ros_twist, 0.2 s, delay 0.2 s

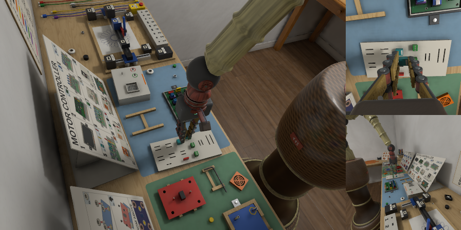R 569 -111 82, 1 0 -100, -100 -6 -1, 18. Base. Camera 788 253 755, -24 -54 -81, -96 27 10

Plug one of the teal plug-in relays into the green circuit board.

twist: {linear: {x: -0.057, y: -0.237, z: -0.002}, angular: {x: -0.01, y: 0.00, z: 0.07}}
gripper: {position: 0.010}
cmd_vel: {linear: {x: 0.000, y: 0.000}, angular: {z: 0.00}}
